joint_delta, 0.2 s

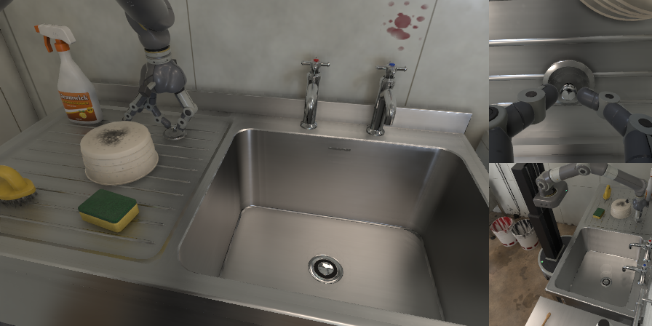R joints 6 60 20 64 -39 65 -87, 780 54 315, 7 0 -100, 8 100 0, 20, tips 0 -26 174, 30 121 160, 0 17 175, -30 121 160. Torso joints 832. Camera 66 -318 734, 79 19 -58, 22 -97 -1

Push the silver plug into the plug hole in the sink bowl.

R500501500502500496502493t500501500i500502498m500501501r500502498
